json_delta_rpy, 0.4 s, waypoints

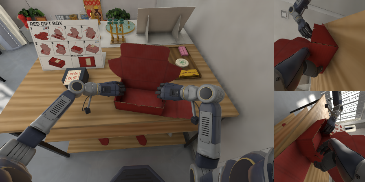R 472 -167 78, 58 -6 -81, 15 99 3, 32, tips 15 22 125, 21 69 126, 4 68 125, -12 69 122, -28 71 109. L 543 72 29, 56 -36 -74, 24 93 -26, 4, tips 14 -38 123, 21 -56 124, 3 -59 125, -13 -62 122, -26 -66 110. Base. Head -3 52. Camera 106 -3 594, 61 -3 -79, -5 -100 0

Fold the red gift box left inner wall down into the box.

{"right": {"position": {"x": -30.8, "y": -23.8, "z": 31.8}, "rotation": {"roll": 17.0, "pitch": 18.5, "yaw": -9.7}, "grip": 0.54, "thumb": {"thumb_x": 0.0, "thumb_y": -12.0, "thumb_z": -0.3}, "index": {"index_x": 0.0, "index_y": 14.7, "index_z": 0.1}, "middle": {"middle_x": -0.1, "middle_y": 15.5, "middle_z": 0.0}, "ring": {"ring_x": 0.0, "ring_y": 16.2, "ring_z": 0.0}, "little": {"little_x": 0.1, "little_y": 15.5, "little_z": 0.2}}, "left": {"position": {"x": 0.3, "y": -1.7, "z": -8.5}, "rotation": {"roll": -0.3, "pitch": -1.4, "yaw": 0.1}, "grip": 0.00, "thumb": {"thumb_x": 5.1, "thumb_y": -32.1, "thumb_z": -16.8}, "index": {"index_x": -0.8, "index_y": 14.1, "index_z": -6.6}, "middle": {"middle_x": 0.6, "middle_y": 8.4, "middle_z": -3.7}, "ring": {"ring_x": 0.2, "ring_y": 6.0, "ring_z": -1.9}, "little": {"little_x": -2.0, "little_y": 5.7, "little_z": -0.8}}, "base": {"forward": -0.1, "left": 0.1, "turn_left": 0.0}}
